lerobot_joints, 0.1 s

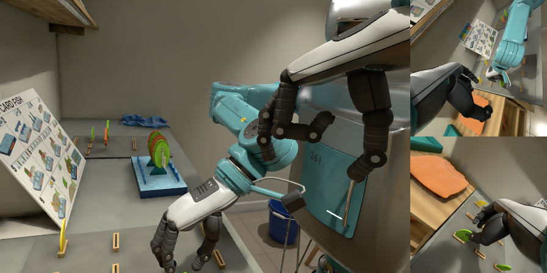R joints 99 -14 -93 73 48 -85 89, 536 154 104, 7 0 -100, 100 2 7, 22, tips 15 28 125, 24 66 126, 7 65 125. L joints -28 110 69 115 113 -71 6, 451 266 316, 0 0 -100, -77 64 0, 44, tips 15 -6 121, 15 -87 122, 6 -44 74. Torso joints 224. Base. Camera 627 462 399, -30 -91 -28, -95 29 9
{"right_j1.pos": 99.5, "right_j2.pos": -14.2, "right_j3.pos": -93.5, "right_j4.pos": 72.8, "right_j5.pos": 48.1, "right_j6.pos": -85.1, "right_j7.pos": 89.2, "right_grip.pos": 23, "right_thumb_x.pos": 14.9, "right_thumb_y.pos": 28.0, "right_thumb_z.pos": 124.8, "right_index_x.pos": 24.0, "right_index_y.pos": 65.6, "right_index_z.pos": 125.7, "right_middle_x.pos": 6.9, "right_middle_y.pos": 65.2, "right_middle_z.pos": 125.3, "left_j1.pos": -27.8, "left_j2.pos": 109.6, "left_j3.pos": 69.3, "left_j4.pos": 115.1, "left_j5.pos": 113.0, "left_j6.pos": -70.7, "left_j7.pos": 6.2, "left_grip.pos": 46, "left_thumb_x.pos": 14.9, "left_thumb_y.pos": -6.2, "left_thumb_z.pos": 120.7, "left_index_x.pos": 15.3, "left_index_y.pos": -87.4, "left_index_z.pos": 122.1, "left_middle_x.pos": 6.3, "left_middle_y.pos": -43.6, "left_middle_z.pos": 74.1, "t1.pos": 224.2, "forward.pos": 0.0, "left.pos": 0.0, "turn_left.pos": 0.0}

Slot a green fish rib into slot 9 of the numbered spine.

{"right_j1.pos": 99.0, "right_j2.pos": -14.0, "right_j3.pos": -93.8, "right_j4.pos": 73.0, "right_j5.pos": 47.5, "right_j6.pos": -84.6, "right_j7.pos": 89.4, "right_grip.pos": 23, "right_thumb_x.pos": 15.1, "right_thumb_y.pos": 28.5, "right_thumb_z.pos": 124.8, "right_index_x.pos": 24.1, "right_index_y.pos": 65.7, "right_index_z.pos": 125.7, "right_middle_x.pos": 6.9, "right_middle_y.pos": 65.2, "right_middle_z.pos": 125.3, "left_j1.pos": -27.7, "left_j2.pos": 109.7, "left_j3.pos": 69.4, "left_j4.pos": 115.1, "left_j5.pos": 113.1, "left_j6.pos": -70.8, "left_j7.pos": 6.2, "left_grip.pos": 46, "left_thumb_x.pos": 14.8, "left_thumb_y.pos": -6.6, "left_thumb_z.pos": 120.8, "left_index_x.pos": 15.4, "left_index_y.pos": -87.3, "left_index_z.pos": 122.1, "left_middle_x.pos": 6.4, "left_middle_y.pos": -43.6, "left_middle_z.pos": 73.4, "t1.pos": 224.1, "forward.pos": 0.2, "left.pos": 0.2, "turn_left.pos": 0.0}
